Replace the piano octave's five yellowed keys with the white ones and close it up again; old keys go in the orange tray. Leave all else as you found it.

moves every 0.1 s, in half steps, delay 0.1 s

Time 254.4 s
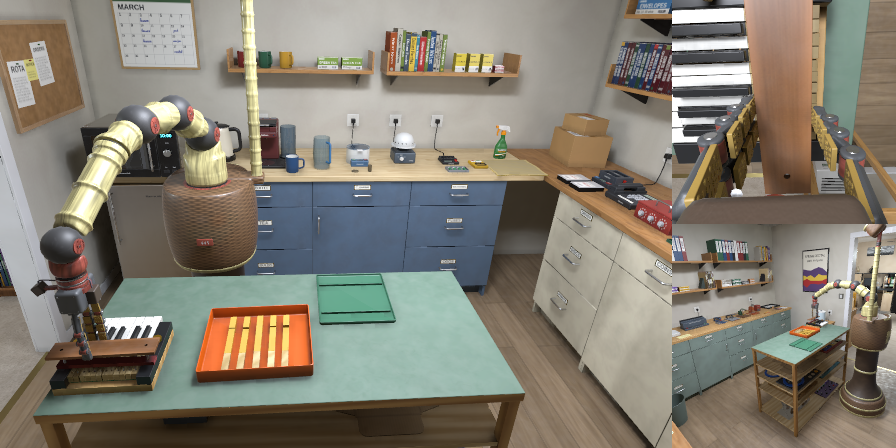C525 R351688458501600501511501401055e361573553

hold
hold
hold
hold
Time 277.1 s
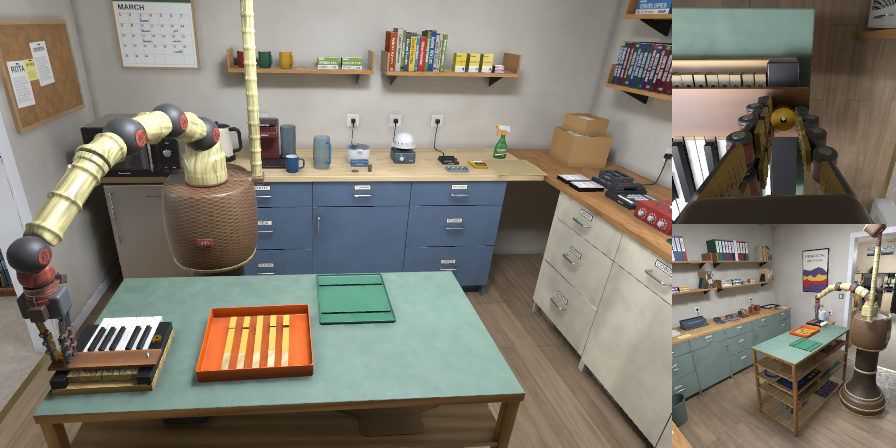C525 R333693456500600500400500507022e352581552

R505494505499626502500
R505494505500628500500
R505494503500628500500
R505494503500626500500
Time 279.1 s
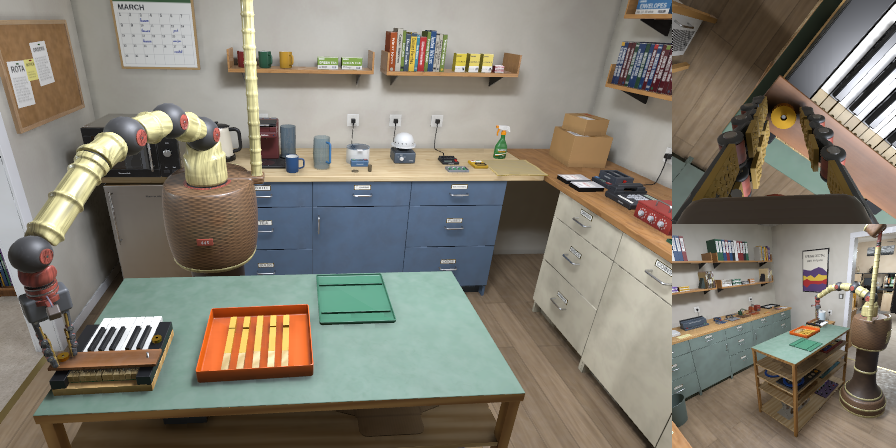C525 R333693456499600500550501586032e352580552

R501494504501372498500
R501494502500374500500
R501496502498374499500
R503496503500374500500
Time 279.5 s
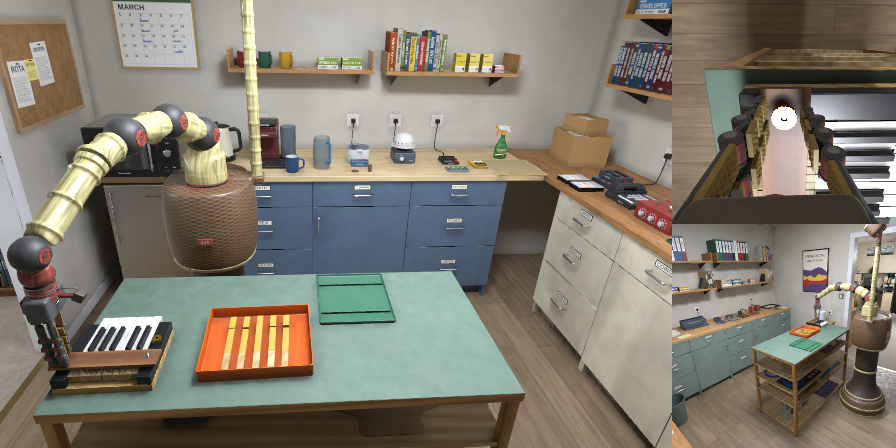C525 R333693456500600500464500593032e352581551

R503496505500374500500
R503496505500372500500
R501496504501372498500
R501496504501372498500
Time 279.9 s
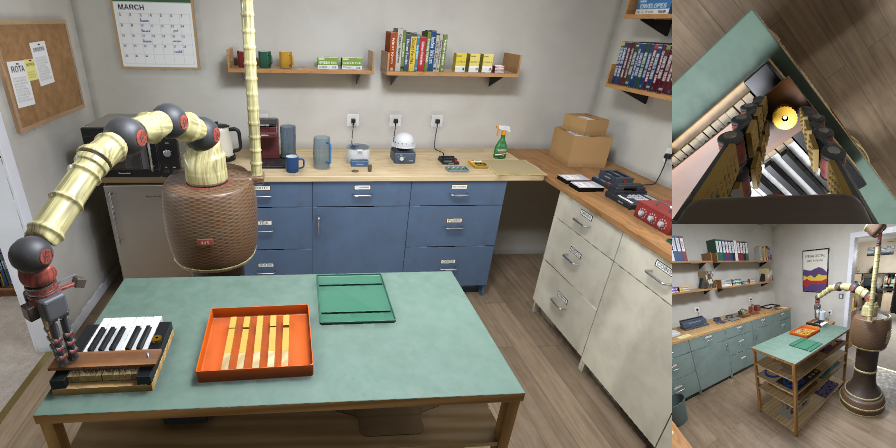C525 R333693456500600500405500530032e352581551

R501496502498374499500
R501494502498374499500
R503494503500374500500
R503496505500372500500
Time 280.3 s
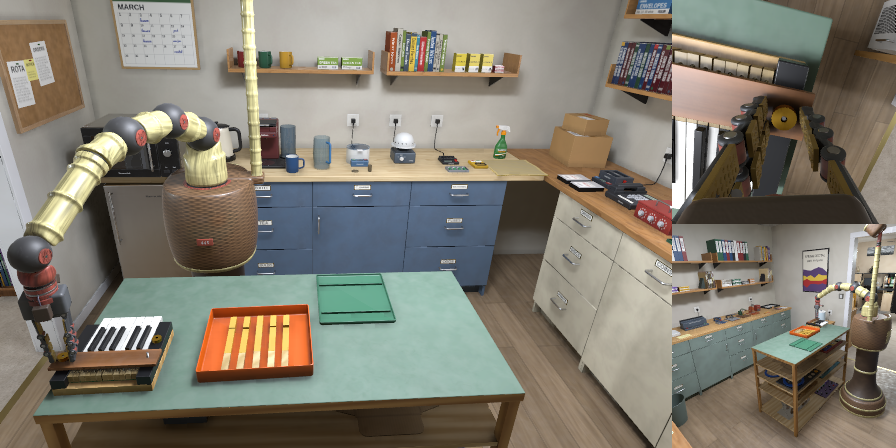C525 R333693456500600500417500445032e352581551

R503496505500372500500
R501494504498374499500
R501496502498374499500
R501496502500374500486
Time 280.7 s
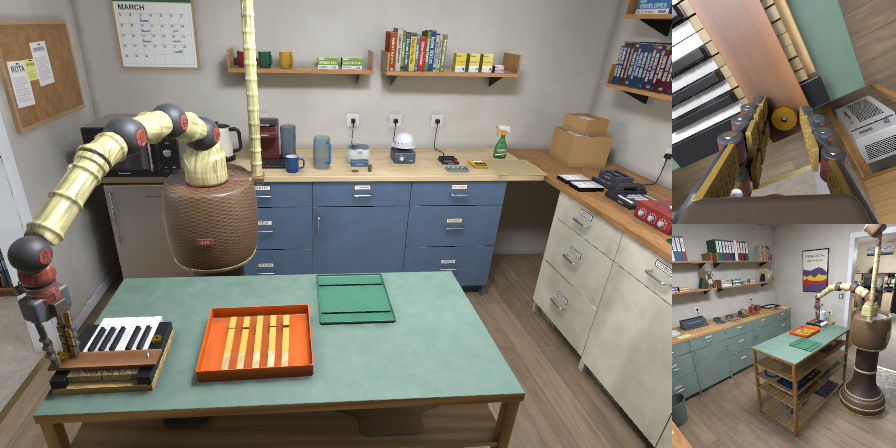C525 R333693456500600499491499400032e352580552

R503496505500372500500
R503496503500380500500
R501496504500422500500
R501496504
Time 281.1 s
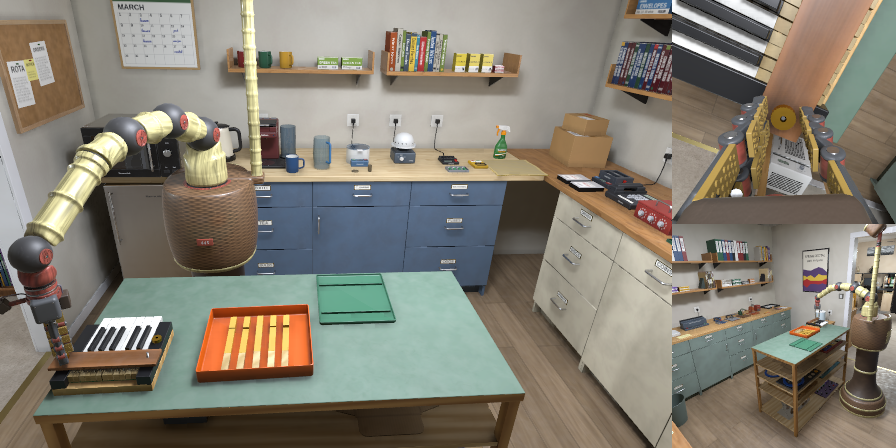C525 R333693456499600500563500422026e352581551

hold
R501494504498500499491
hold
R501494504500500500500
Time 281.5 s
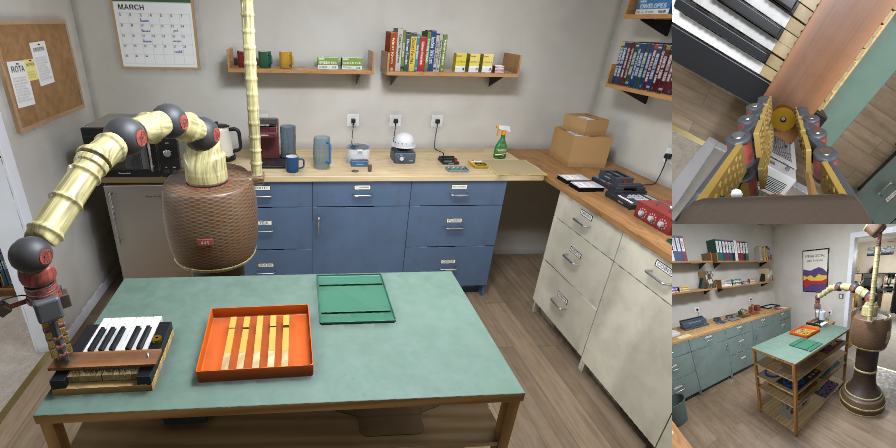C525 R333693456500600499565500424022e352580552

hold
R501494504500500500504
hold
R501494504500508500500
R501494504500550500500
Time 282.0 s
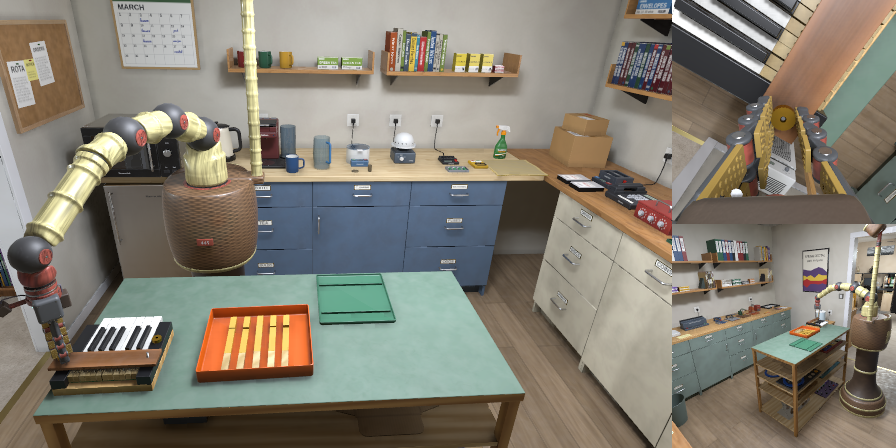C525 R333693456500600500565500424022e352580552

R501494504499596502500
R503494505499622502500
R503494505499626502500
R503494505502626501500
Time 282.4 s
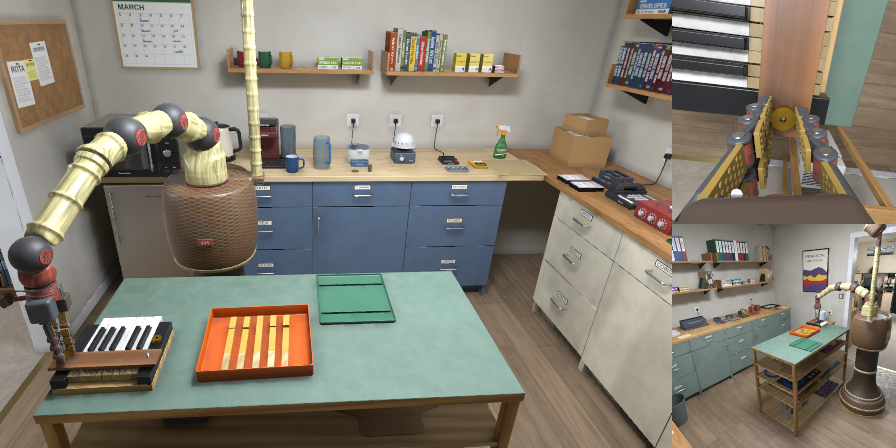C525 R333693456500600499504499400022e352580552

R503494505500628500500
R503494505500628500500
R503494505500628500500
R503494505500626500500
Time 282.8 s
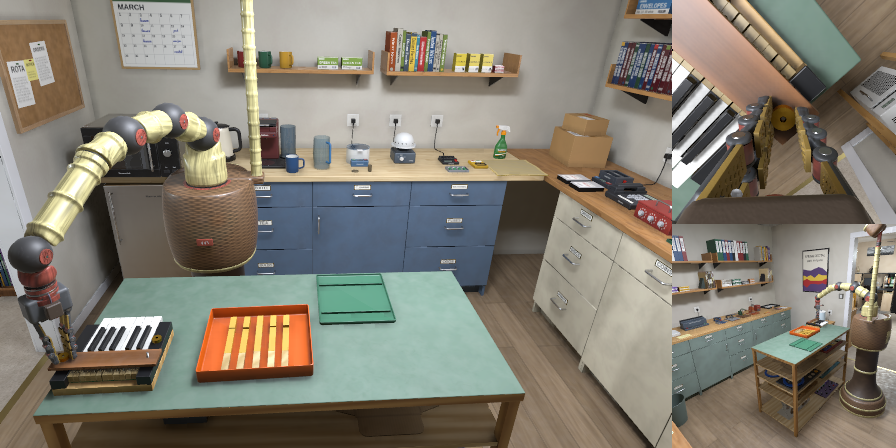C525 R333693456500600499425499434022e352580552

R503494505500626500500
R503494505500628500500
R505494505500628500500
R505494503500626500500
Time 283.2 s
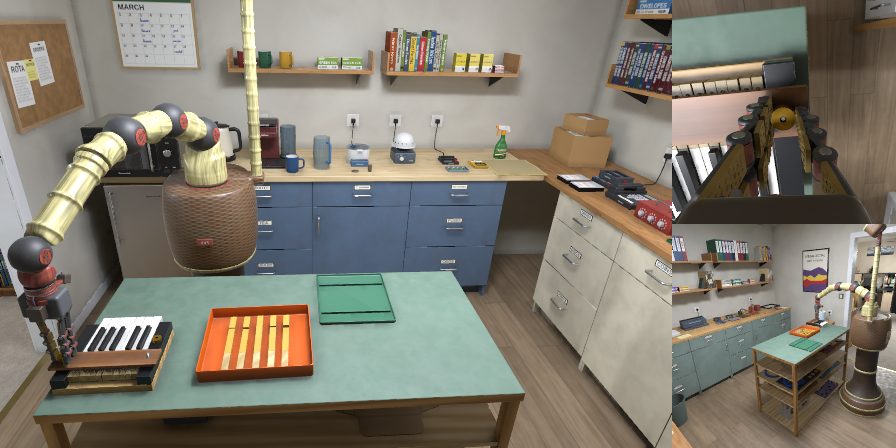C525 R333693456500600499402500518022e352580552

R505494503500626500500
R505494503500628500500
R503494503500628500500
R503494503500628500500
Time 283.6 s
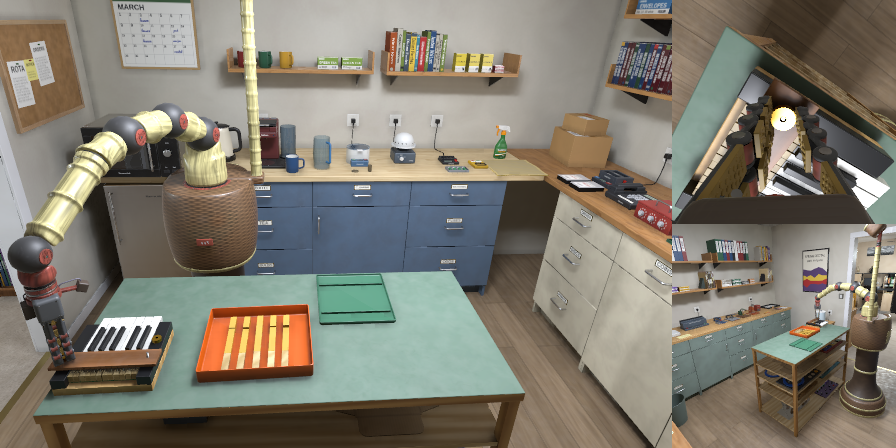C525 R333693456500600500452500588022e352580552

R503494503500626500500
R504494501500626500500
R504494501500628500500
R504494501500628500500
